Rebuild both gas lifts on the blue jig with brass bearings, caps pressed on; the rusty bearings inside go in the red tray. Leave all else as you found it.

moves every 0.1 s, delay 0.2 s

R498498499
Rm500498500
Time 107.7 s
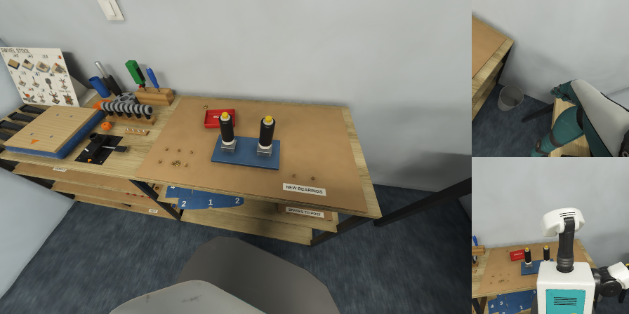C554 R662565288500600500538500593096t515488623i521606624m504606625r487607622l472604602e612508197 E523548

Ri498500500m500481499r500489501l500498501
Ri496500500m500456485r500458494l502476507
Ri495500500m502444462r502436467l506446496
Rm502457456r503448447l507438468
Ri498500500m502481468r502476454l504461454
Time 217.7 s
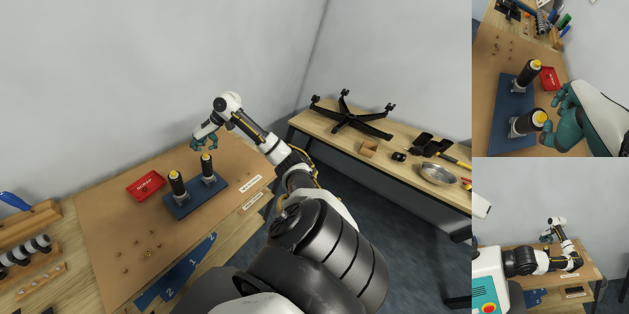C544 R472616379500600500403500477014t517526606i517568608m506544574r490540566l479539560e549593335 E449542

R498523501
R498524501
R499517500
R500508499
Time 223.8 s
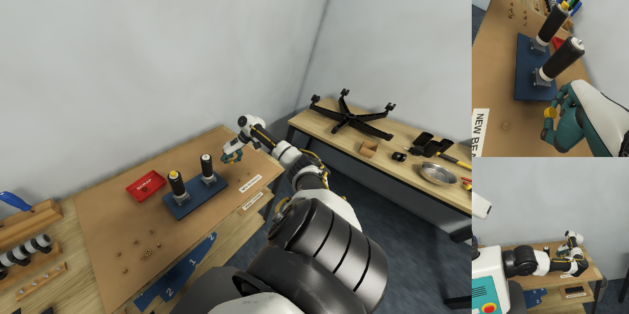C544 R499649394500600500403500477007t517531606i518562608m506545562r490543556l478542550e556593332 E449542

R502534498
R500523498
R500514499
R500508499
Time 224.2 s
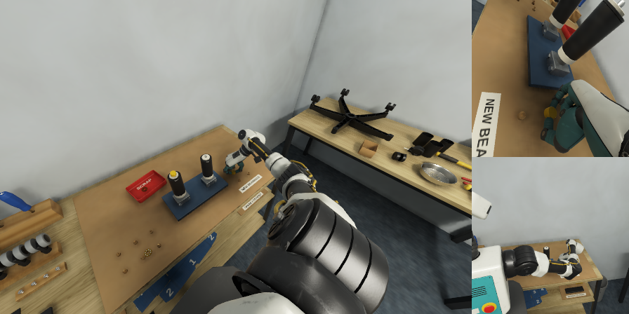C544 R502670394500600500403500477007t517531606i519562608m506545562r490543556l478542550e549601329 E449542

R500503498
R500500498
hold
hold
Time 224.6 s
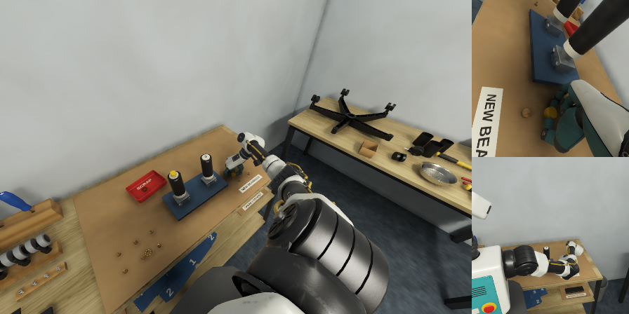C544 R501673394500600500403500477007t517531606i519562608m506545562r490543556l478542550e545603329 E449542

Rt500502499i500496498
Rt500499500i500499500
Rt500498500i500502500
R500498499t500496500i500504500
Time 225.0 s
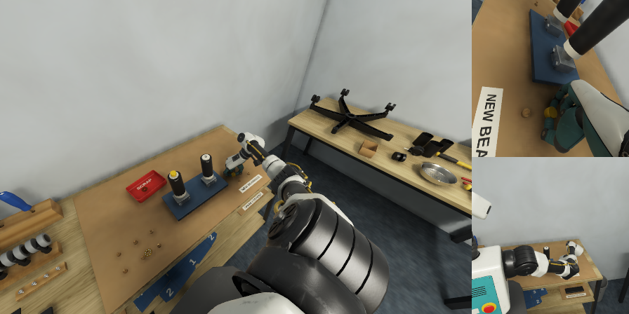C544 R502674394500600500403500477007t517531606i518562608m506545562r490543556l478542550e545603329 E449542

Rt499490501i499512500m500499503r500499502l500499501
Rt498481506i497525508m500499507r500500504l500499503
Rt497480513i496530514m500498507r500499504l501498506
Rt497480513i497529513m500499507r500497504l501499504
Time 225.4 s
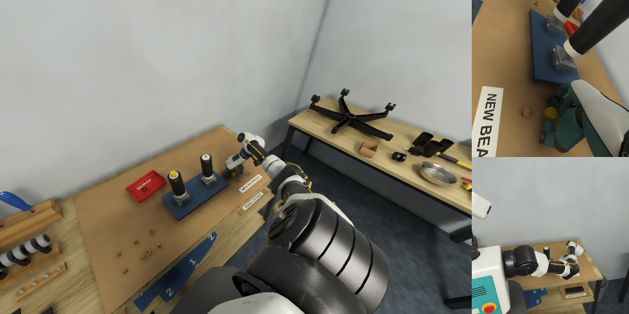C544 R502674394500600500403500477017t517524607i518569607m506544564r490543557l478541551e545603329 E449542

Rt495484509m500500505r500497504
Rt498487503i497525503m500501504r500499504l500500502
R498512498499500499500i498521500r500500504
Ri498519499r500500502
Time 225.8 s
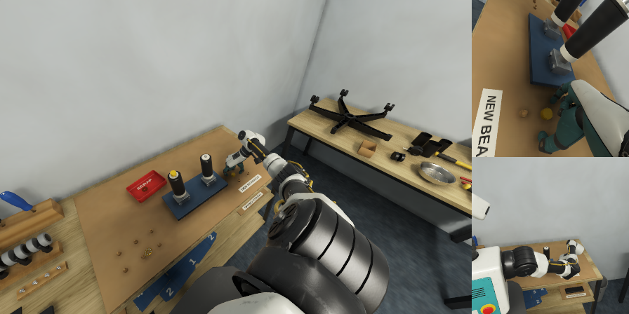C543 R501670396499600501403499476038t514510620i516583621m506543572r490540562l478540555e546602332 E449542

R499513498t499493499i498519498r500500502l500500502
Rt499495499
R498511497t499497499
R498508497t499498499l501500501
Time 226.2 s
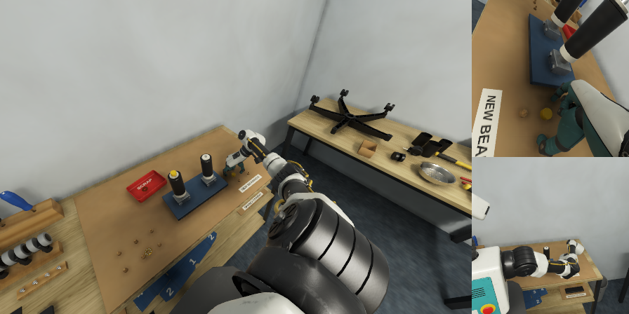C543 R502670396499600500403499476046t513506619i515589621m506544574r490540565l478540558e545602332 E449542

R497501497t499500499i498512499
R497492498t500501499i499510499
R497476499t499504499i500497500
R498458499t502502502i501488501
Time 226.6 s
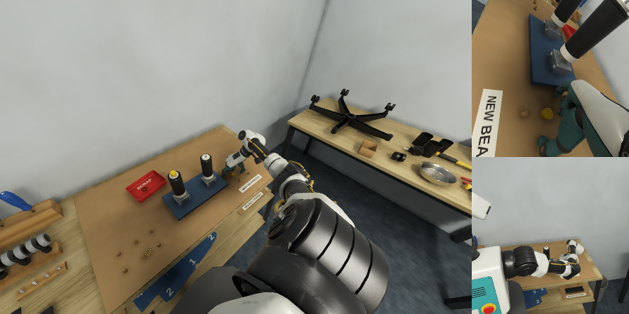C544 R502670394499600500403499476054t512504618i513602620m506544574r490540566l479540559e547602330 E449542

R497448499t501501502i501487501
R495445501t502500502i501491500
R492446503
R488446505t501500501
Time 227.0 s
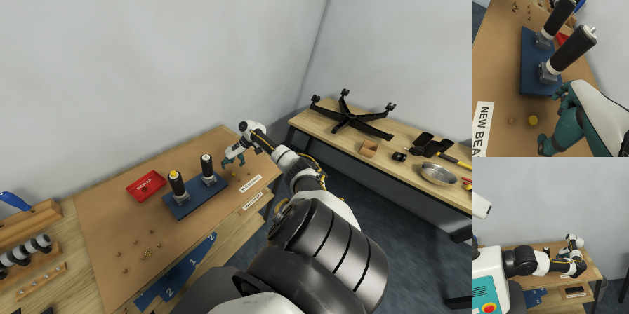C544 R500653395500600500403500476046t513506619i514590621m506544574r490540566l479540559e555596331 E449542

R482449506i500499500
R477453508
R469458506t501500500
R462464503
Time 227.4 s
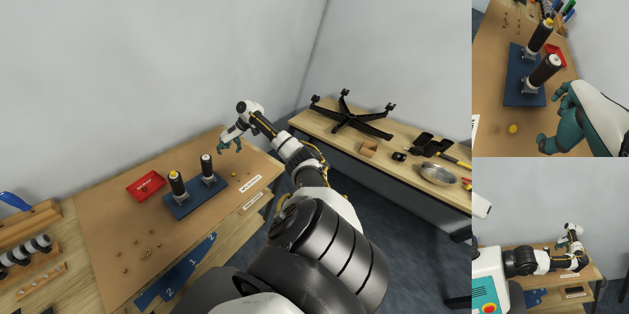C544 R494632397500600500403500476044t514507621i515588621m506544574r490540566l479540559e555589335 E449542

R460471492
R463476477
R471483464
R480491455
